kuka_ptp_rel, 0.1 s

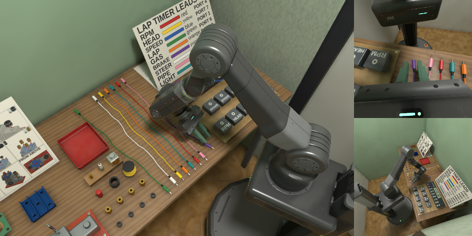R joints -5 57 89 7 81 5, 388 -9 50, -74 6 -68, 7 100 0, 20. Torso joints 497. Base. Camera 235 557 1042, 24 -50 -83, -89 -45 1

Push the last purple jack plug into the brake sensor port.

PTP_REL {A1 0.04, A2 0.88, A3 0.23, A4 0.36, A5 -1.08, A6 0.12}
